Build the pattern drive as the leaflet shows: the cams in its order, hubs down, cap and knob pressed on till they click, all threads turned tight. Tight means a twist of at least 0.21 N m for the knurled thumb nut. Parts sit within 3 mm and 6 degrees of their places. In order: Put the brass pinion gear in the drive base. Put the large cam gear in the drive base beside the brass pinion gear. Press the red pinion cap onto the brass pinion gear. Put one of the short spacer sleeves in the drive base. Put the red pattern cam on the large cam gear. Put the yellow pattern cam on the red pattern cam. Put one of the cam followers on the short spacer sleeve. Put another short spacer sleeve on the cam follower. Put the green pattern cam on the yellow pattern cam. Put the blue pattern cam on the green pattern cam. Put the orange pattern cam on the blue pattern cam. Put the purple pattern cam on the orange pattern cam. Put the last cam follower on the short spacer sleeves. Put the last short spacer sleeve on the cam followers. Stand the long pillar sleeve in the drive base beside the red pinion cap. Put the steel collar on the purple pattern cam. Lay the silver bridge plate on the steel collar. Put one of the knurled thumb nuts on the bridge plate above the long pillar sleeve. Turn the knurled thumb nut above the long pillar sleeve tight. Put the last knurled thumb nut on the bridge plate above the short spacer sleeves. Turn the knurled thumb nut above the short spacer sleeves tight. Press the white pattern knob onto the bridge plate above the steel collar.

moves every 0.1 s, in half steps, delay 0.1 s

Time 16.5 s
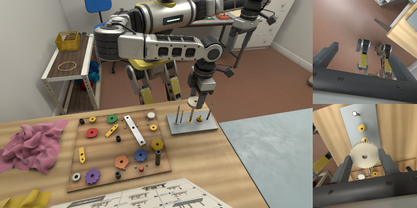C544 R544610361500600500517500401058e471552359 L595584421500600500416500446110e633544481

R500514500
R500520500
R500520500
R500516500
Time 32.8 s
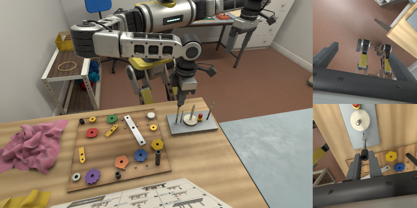C544 R528609358500600500517500401017e456551360 L595584421500600500416500446110e633544481

hold
R502500499
hold
R500504500
R500516500
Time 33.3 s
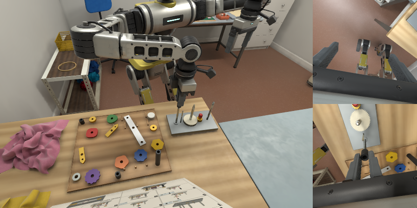C544 R528609358500600500516500401017e456551360 L595584421500600500416500446110e633544481

R499534498
R500556500
R500574500
R500576500
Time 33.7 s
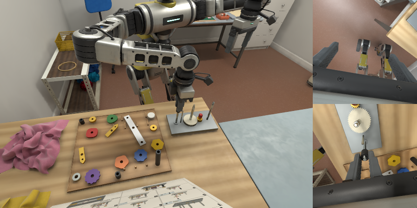C544 R528621358500600500517500401017e456556359 L595584421500600500416500446110e633544481

R500570500e503522498
R500554500
R500534500
R500516500
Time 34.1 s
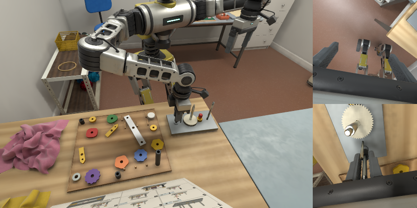C544 R528632358500600500517500401017e457560359 L595584421500600500416500445110e633544481

hold
R500500500
hold
R500500500500500500513
hold
